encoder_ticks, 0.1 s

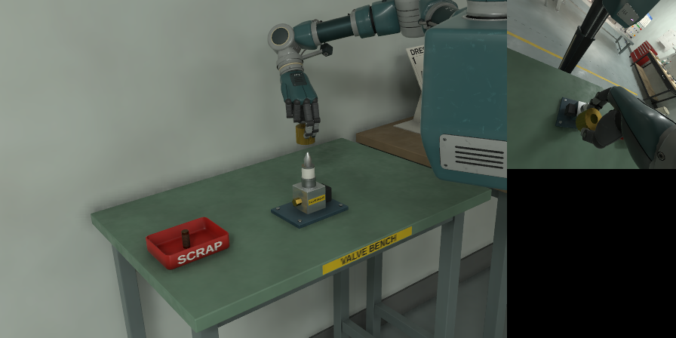R joints 98 52 -112 71 132 -97 -122, 505 -295 180, 0 0 -100, -72 69 0, 36, tips 15 22 124, 23 71 125, 6 74 125, -10 43 56, -22 41 51. Torso joints 768. Base. Camera -107 854 604, 52 -77 -37, -84 -54 -6
3168,2644,776,2855,3546,946,664,36,15,22,124,23,71,125,6,74,125,-10,43,56,-22,41,51,768,0,0,2048

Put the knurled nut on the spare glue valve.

3173,2603,786,2886,3492,871,543,21,16,41,119,22,62,123,5,62,122,-10,42,56,-21,41,52,768,0,0,2048
